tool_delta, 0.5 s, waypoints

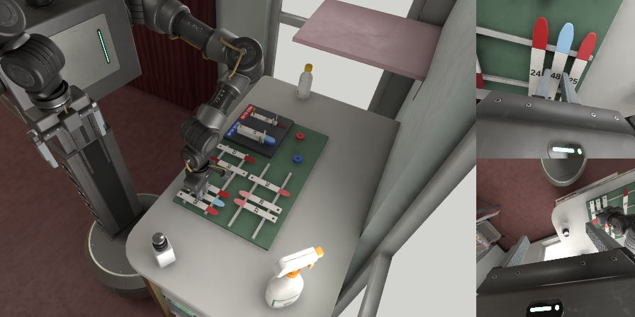R -338 548 487, 0 100 0, 63 0 78, 110. L -99 921 614, 0 100 0, -49 0 -87, 20. Base. Camera 952, 2 77 64, 100 -2 0

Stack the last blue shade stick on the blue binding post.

L503471454500500500495 B500500500
